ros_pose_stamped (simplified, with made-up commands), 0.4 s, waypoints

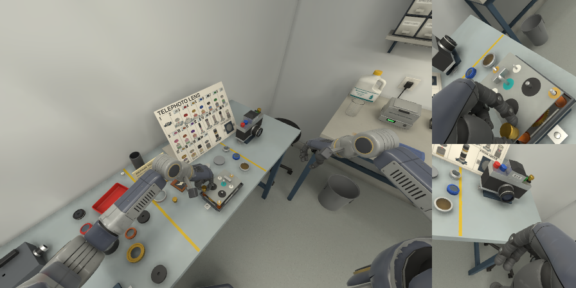R 484 -399 191, 0 0 -100, 99 17 0, 21, tips 14 29 124, 23 64 125, 7 65 125, -10 40 66, -21 39 60. L 492 -4 72, 0 1 -100, -49 87 1, 1, tips 5 -34 125, 27 -55 125, 7 -44 71, -10 -41 65, -22 -40 57. Base. Camera 114 -10 701, 70 -8 -71, -11 -99 0
right_pose: {position: {x: 0.4835, y: -0.3985, z: 0.1914}, orientation: {x: 0.645, y: 0.764, z: 0.002, w: 0.001}}
right_gripper: {position: 0.0211}
right_thumb: {thumb_x: 0.0145, thumb_y: 0.0287, thumb_z: 0.1243}
right_index: {index_x: 0.0234, index_y: 0.0644, index_z: 0.1250}
right_middle: {middle_x: 0.0066, middle_y: 0.0653, middle_z: 0.1253}
right_ring: {ring_x: -0.0098, ring_y: 0.0396, ring_z: 0.0659}
right_little: {little_x: -0.0210, little_y: 0.0389, little_z: 0.0599}
left_pose: {position: {x: 0.4922, y: -0.0044, z: 0.0724}, orientation: {x: 0.255, y: -0.967, z: -0.003, w: 0.000}}
left_gripper: {position: 0.0012}
left_thumb: {thumb_x: 0.0048, thumb_y: -0.0337, thumb_z: 0.1251}
left_index: {index_x: 0.0268, index_y: -0.0554, index_z: 0.1250}
left_middle: {middle_x: 0.0067, middle_y: -0.0445, middle_z: 0.0708}
left_ring: {ring_x: -0.0095, ring_y: -0.0408, ring_z: 0.0647}
left_little: {little_x: -0.0218, little_y: -0.0400, little_z: 0.0573}
base: {forward: 0.0000, left: 0.0000, turn_left: 0.000}

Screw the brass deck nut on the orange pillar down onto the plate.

right_pose: {position: {x: 0.4836, y: -0.3987, z: 0.1913}, orientation: {x: 0.645, y: 0.764, z: 0.002, w: 0.001}}
right_thumb: {thumb_x: 0.0146, thumb_y: 0.0288, thumb_z: 0.1243}
right_index: {index_x: 0.0234, index_y: 0.0648, index_z: 0.1256}
right_middle: {middle_x: 0.0066, middle_y: 0.0651, middle_z: 0.1253}
right_ring: {ring_x: -0.0099, ring_y: 0.0400, ring_z: 0.0654}
right_little: {little_x: -0.0212, little_y: 0.0397, little_z: 0.0593}
left_pose: {position: {x: 0.4928, y: -0.0049, z: 0.0723}, orientation: {x: 0.254, y: -0.967, z: -0.002, w: 0.000}}
left_gripper: {position: 0.0102}
left_thumb: {thumb_x: 0.0072, thumb_y: -0.0274, thumb_z: 0.1249}
left_index: {index_x: 0.0235, index_y: -0.0640, index_z: 0.1256}
left_middle: {middle_x: 0.0066, middle_y: -0.0445, middle_z: 0.0701}
left_ring: {ring_x: -0.0095, ring_y: -0.0408, ring_z: 0.0648}
left_little: {little_x: -0.0216, little_y: -0.0400, little_z: 0.0573}
